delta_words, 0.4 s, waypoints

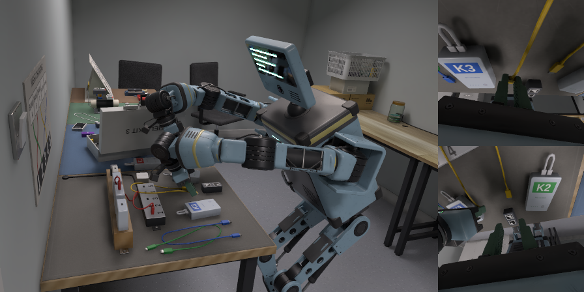R -91 490 1181, 45 89 -4, -20 14 97, 30. L -37 587 1081, 48 85 21, -22 -11 97, 11. Base. Camera 630, 3 35 93, 100 -9 0

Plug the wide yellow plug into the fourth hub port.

R right 9 down 78 near 8 tipaway 9 ccw 1 tipright 2 L right 10 up 18 near 27 tipaway 7 tipleft 2 close 11 B500500500
